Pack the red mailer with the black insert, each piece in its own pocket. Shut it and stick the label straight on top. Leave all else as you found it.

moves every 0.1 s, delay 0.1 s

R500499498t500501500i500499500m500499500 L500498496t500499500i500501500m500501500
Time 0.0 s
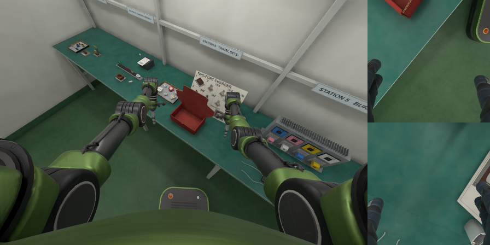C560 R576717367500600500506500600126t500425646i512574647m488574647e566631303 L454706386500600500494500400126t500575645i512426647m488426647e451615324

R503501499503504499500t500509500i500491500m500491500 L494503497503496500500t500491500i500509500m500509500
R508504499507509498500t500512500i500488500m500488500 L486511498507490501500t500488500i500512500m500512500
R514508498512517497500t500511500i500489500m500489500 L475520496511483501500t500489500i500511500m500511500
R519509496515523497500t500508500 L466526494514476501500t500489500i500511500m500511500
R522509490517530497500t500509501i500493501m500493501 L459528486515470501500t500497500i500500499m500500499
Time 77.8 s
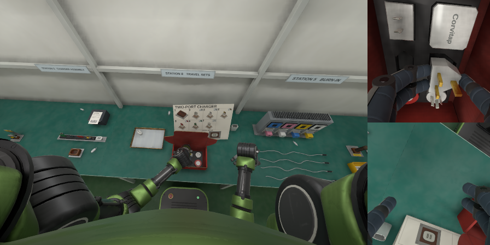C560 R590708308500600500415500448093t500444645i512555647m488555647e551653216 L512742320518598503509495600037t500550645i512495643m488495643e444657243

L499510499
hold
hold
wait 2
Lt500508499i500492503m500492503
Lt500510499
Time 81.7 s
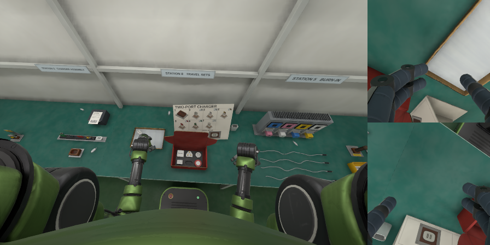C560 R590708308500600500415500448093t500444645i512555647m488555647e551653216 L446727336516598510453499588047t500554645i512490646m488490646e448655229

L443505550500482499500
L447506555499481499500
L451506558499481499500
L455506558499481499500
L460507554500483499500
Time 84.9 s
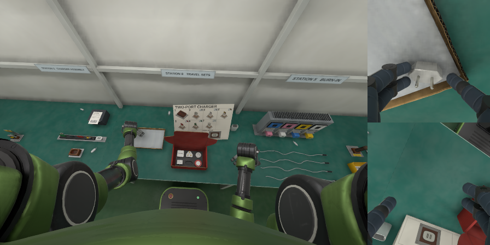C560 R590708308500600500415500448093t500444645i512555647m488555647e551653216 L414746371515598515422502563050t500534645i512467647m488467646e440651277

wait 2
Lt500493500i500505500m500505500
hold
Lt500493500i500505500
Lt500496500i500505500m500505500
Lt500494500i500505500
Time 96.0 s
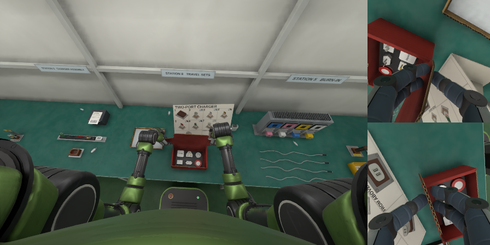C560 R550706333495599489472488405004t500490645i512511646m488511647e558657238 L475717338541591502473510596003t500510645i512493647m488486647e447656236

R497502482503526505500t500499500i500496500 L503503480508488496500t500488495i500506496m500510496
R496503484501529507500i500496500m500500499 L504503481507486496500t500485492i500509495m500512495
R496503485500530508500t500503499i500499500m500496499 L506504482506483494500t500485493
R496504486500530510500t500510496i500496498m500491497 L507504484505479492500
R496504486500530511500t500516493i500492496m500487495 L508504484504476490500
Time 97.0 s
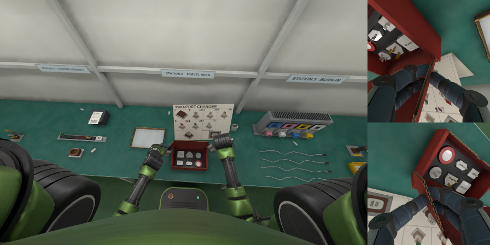C560 R547708323471595506419478446000t500491644i512505645m488509646e560655225 L479719327547579538431506572000t500507644i512494645m488491645e436650215

R491504492502528515500 L513506491511476482500
R491504493502528516500 L513507493514476482500
R491504493503528516500 L514507494516477482500t500488494i500513494
R490504493505528517500i500489495m500490496 L515507495518477483500
R490505493507527516500 L515507496520477484500
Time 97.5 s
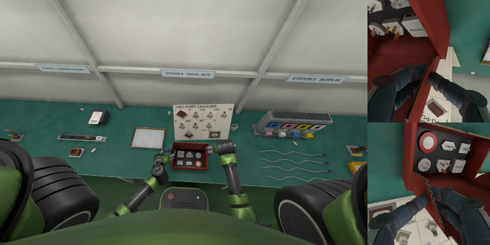C560 R543710320457587525410461482000t500491644i512506645m488508646e560654219 L484721323546559567412517545000t500506644i512492646m488491646e425649218

R491506493509523514500 L514507496519479487500
R492507492511518511500 L512507496517483490500i500515493
R494509491512512507500 L509508496515489493500
R496510490514506504500 L506509496515494496500
R498511489514500500500i500487493m500491496 L502510496515499499500
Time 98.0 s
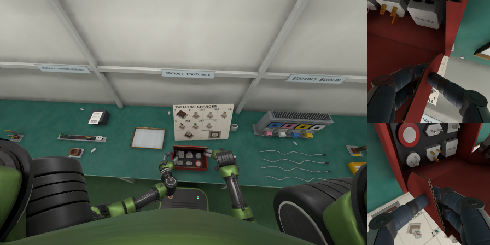C560 R541712318454576546414449500000t500491644i512506646m488508646e563651208 L487723322535537586407523528000t500506643i512492646m488491646e422652232

R499512490514496498500 L500511497515504501500
R500512490514492495500 L497511497515508504500t500490496i500516492m500508496
R501512491513490493500 L496511498514510505500
R500509494510491494500 L497508499510508505500
L499505500
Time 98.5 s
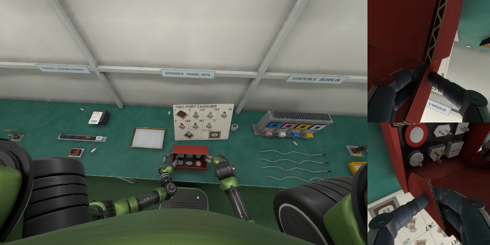C560 R541716313455568557412454486000t500492644i512507646m488508646e566646198 L486727320540518590408515537000t500506643i512492646m488491646e425653237

hold
hold
R499501501
Rt500513495i500485493
Rt500510496i500489495m500493497 Lt500486494i500518491m500511495
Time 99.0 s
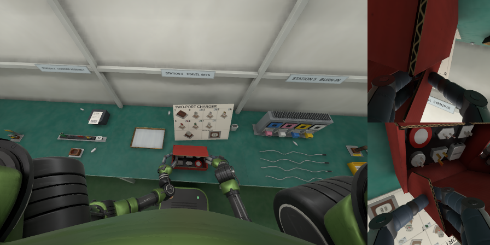C560 R541717313454567558412456481000t500492644i512507646m488508646e567645197 L486728319542516589409512540000t500506644i512492646m488491646e426654237

Rt500503499i500496498m500497499 Lt500477486i500526485m500519490
Rt500499500i500501500m500501500 Lt500474484i500528483m500521489
Rt500498500i500502500m500502500
Rt500497500i500503500m500503500 Li500529482
Rt500496500i500504500m500504500
Rt500486500i500513500m500512500
Rt500477500i500518500m500517500
Rt500476500i500516501m500515500
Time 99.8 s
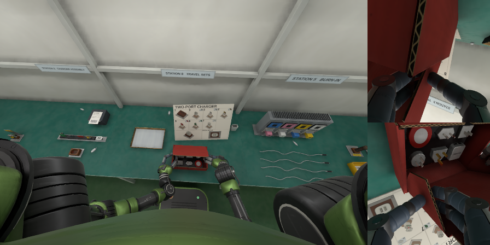C560 R541717313454567558412456481011t500485644i512513646m488514647e567645197 L486728319542516589409512540000t500505643i512492646m488491646e426654237

Rt500490501
Rt500500501
Rt500505501i500502500
hold
hold
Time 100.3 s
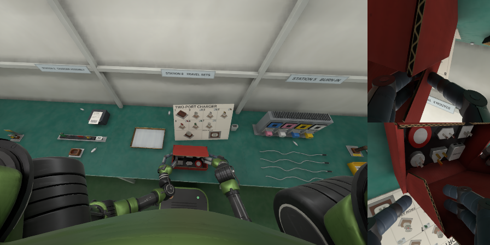C560 R541717313454567558412457481043t500468646i512528647m488529647e567645197 L486728319542516589409512540000t500505643i512492646m488491646e426654237

hold
Lt500476485i500529481m500521488
R501499499
R505492494
R511485487
R518476482500502501500
R524469480499506503500
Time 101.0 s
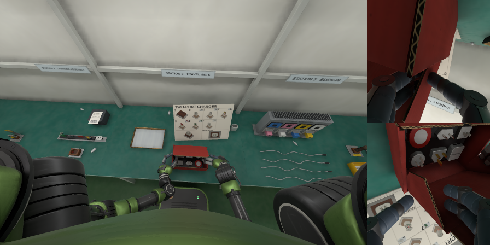C560 R542715311454567558412456481042t500470646i512529647m488529647e566644194 L486728319542516589409512540000t500505643i512493646m488491645e426654236

R528461483498513507500
R528456490496521511500
R520455501495530516500
R510458512494536519500 Lt500476487i500530481
R500462519493540521500
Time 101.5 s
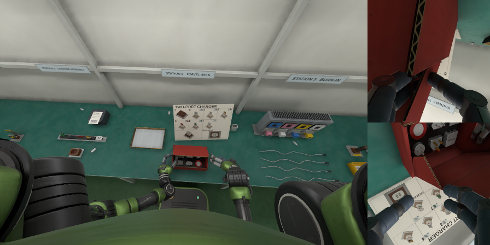C560 R552701306459565564415447499042t500470646i512529647m488529647e556639186 L486728320542516589409512540000t500505643i512493646m488491645e427654237

R493465522492542522500
R481468522492541522500
R468471520492540521500
R451478515493536519500
R437484509494533517500
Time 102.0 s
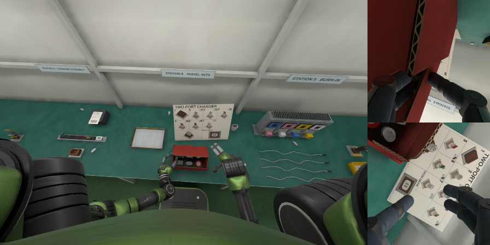C560 R548687314479562575446428544042t500470646i512529647m488529647e567645196 L486728319542516589409512540000t500506643i512493646m488491645e426654237

R427489504494530515500
R423491501494528515500
R424493500494526514500
R430495498495524513500
R447501491496518510500
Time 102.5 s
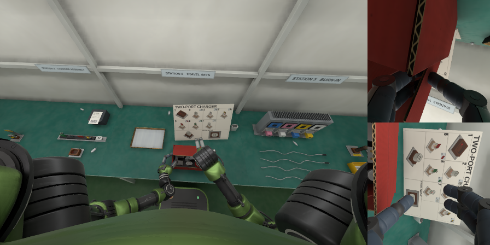C560 R522682317498565576485425564042t500470646i512529647m488529647e573654222 L486728319542516589409512540000t500506643i512493646m488491645e426654236

R465508484498512507500
R482516478500506504500
R492522476503502502500
R498528479504501501500
R500531483 Lt500477487i500530480
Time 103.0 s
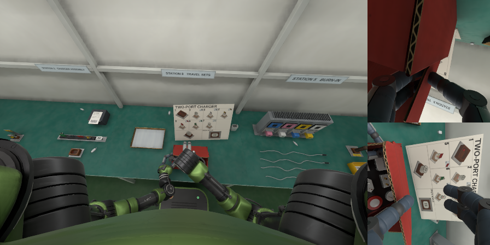C560 R507685312505567574503426567041t500471646i512529647m488529647e571655231 L486728319542517589409512540000t500506643i512493646m488491645e427654236

R501534491500500500500
R501536498496499500500t500496500
R501536507491499501500
R502535514487500501500t500496501
R502531520484500501500t500494501
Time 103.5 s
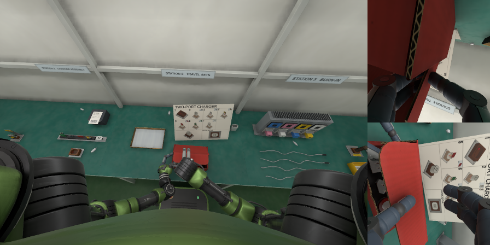C560 R507697308504568573504427568038t500473644i512529647m488529647e574655229 L486729320542517589409511540000t500506644i512494645m488491645e427654237

R503528525484500501500t500493502
R503522529t500492502
R503516529495500500500
R502510522
R502505512
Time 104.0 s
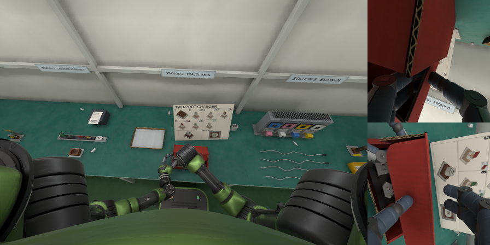C560 R507707316504580560504440580044t500467646i512529647m488529647e565656234 L486728320542516589409511540000t500506644i512494645m488491645e427654236

R502502500499500500500
R501500491496500501500t500501501
R501500486493500501500
R501501484490499501500t500503500
Rt500503500
